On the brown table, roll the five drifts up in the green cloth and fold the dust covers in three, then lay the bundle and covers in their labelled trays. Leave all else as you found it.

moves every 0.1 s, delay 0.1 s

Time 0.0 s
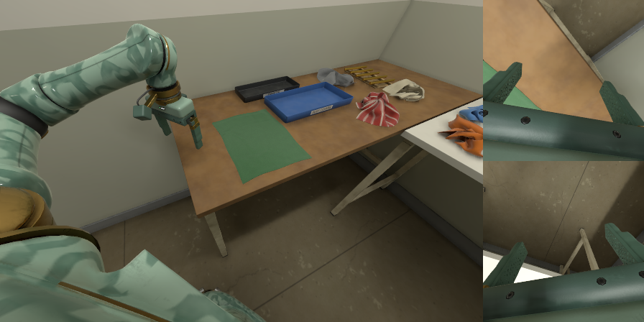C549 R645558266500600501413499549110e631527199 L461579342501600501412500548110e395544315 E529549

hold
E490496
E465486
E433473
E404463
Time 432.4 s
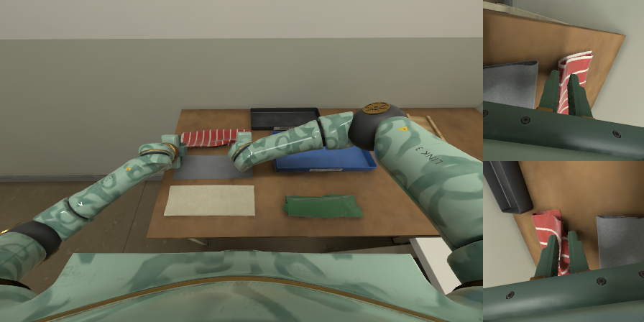C558 R505629353500570571500571430014e569558308 L445629351500571571500429571014e394591259 E500558

R500489488498500500505 L500489488497500500506
R501485487492500500500 L499485486492500500500
R501482484487501500505 L499481484487500500504
R501477482484501500500 L500476483484500500500
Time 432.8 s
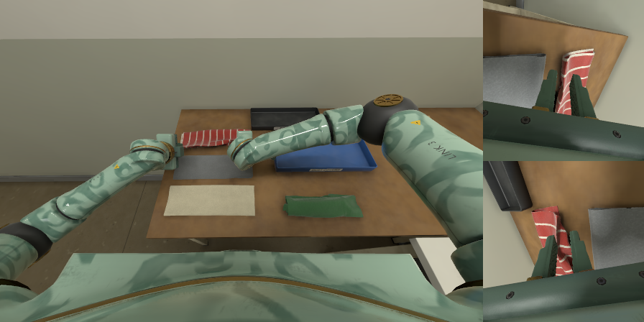C558 R505623347500576565500565424024e571555309 L444624345500577564500436577024e392590259 E500558

R501473482483500500504 L499473482483500500504
R501470481482500500500 L499470481483500500500
R501470481482500500503 L499469481483500500504
R501474484484500499500 L499473484484500500500
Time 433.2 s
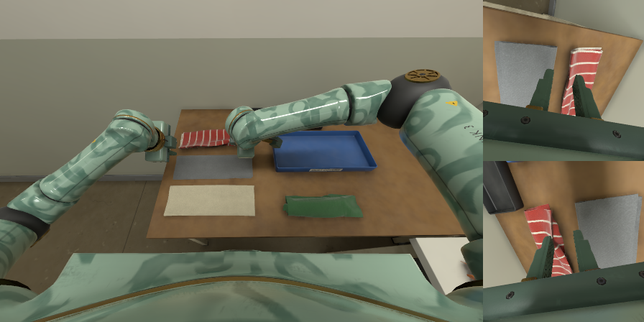C558 R506611339500590544499544410031e575545310 L444612336501590544500456590032e391584266 E500558

R500478486487501499500 L499477487487500501500
R500483490491501500500 L499484490490500501500
R500490493494500500500 L499490493494500500500
R500495497 L500494497
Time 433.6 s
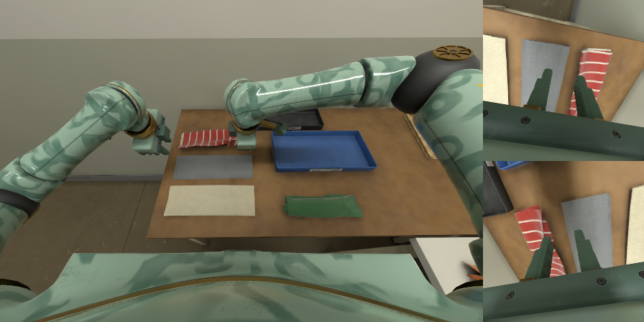C558 R506603334501596528499528404031e576537311 L444603331500596528501472596032e389575275 E500558

L500498499499499500500
hold
hold
R500500499500502501500 L501500500500499500500
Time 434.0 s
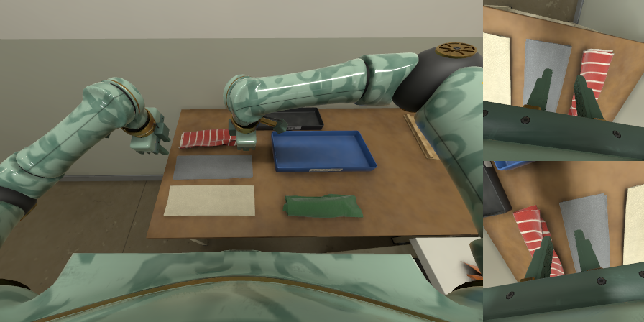C558 R506602333501596526500526404031e576536311 L444602331500597526500474597032e388574276 E500558

R500501499500504501503 L501500500499496499500
R500502499499508501500 L501502500499492499500
R500503499498511501500 L501503500499489499503e503502502
R499504499498514502500 L501504500498486498500
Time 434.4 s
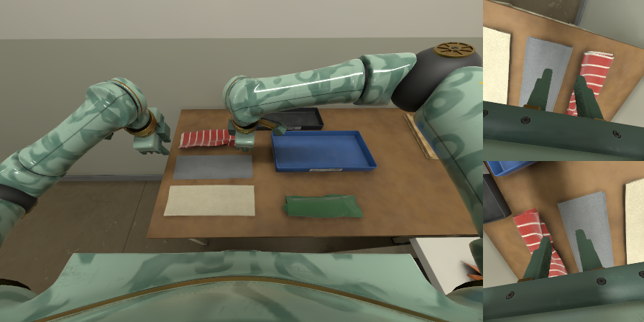C558 R506603333502597525490525404034e575536311 L444603331499597525491475596033e389573276 E500558

R499504499499516503500 L501504500498484498500
R500505499499517502500 L502504499498483498500
R499505499498517502503 L502505499498483498500
R499504498498517503500 L501505500498483498500
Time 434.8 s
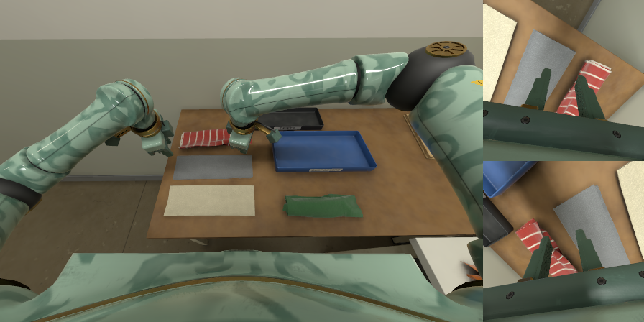C558 R505605333504598522466522408036e573536311 L445605331496598521467479592035e390573278 E500558

R499504498498517503500 L502505500498483498503
R499505499498516502500 L502504499498483498500
R499505499498516502500 L502504499498483497500e503501502
R499505498498517503500 L502505500498484497500
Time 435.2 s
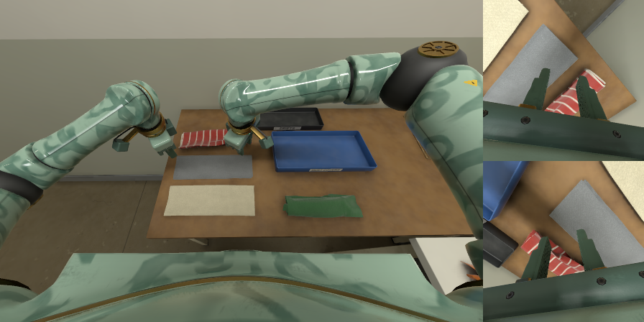C558 R505608332506598517443517420037e571536311 L445608331494599516443484581038e391572280 E500558

R499505498498517503500 L502505499498484498500
R499504499498517502500 L502504499498483498500
R499504499498517502503 L502504500498483498500
R499505498498517503500 L502505500498483498500
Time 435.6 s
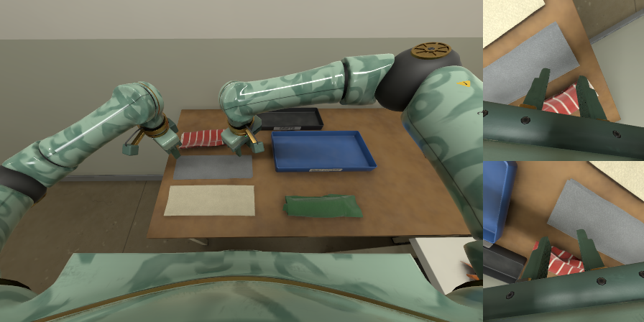C558 R504610332506599512423512437037e569536312 L446610331495599512424488564038e392572282 E500558

R499505498498516503500 L502505499498483498503
R499505499498516502500 L502504499498483498500
R499505499498517502500 L502504499498483498500e502502501
R498505498498517503500 L502505499498483497500
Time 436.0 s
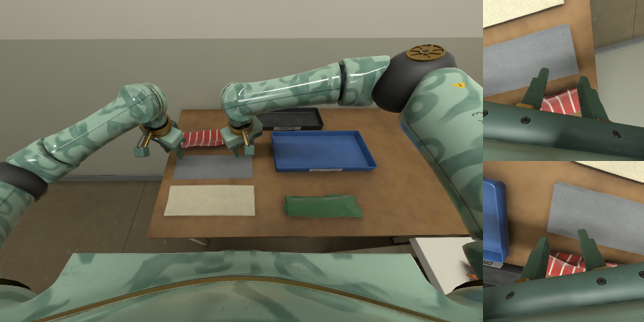C558 R504612332505600507409507459040e568537312 L447613331495600507409493541041e393571283 E500558

R499505498498517503503 L502505500498484497500
R499504499498517502500 L502504500498484498500
R499505499498516502500 L502505499498483498500
R499506498498515503500 L502506499498484498500
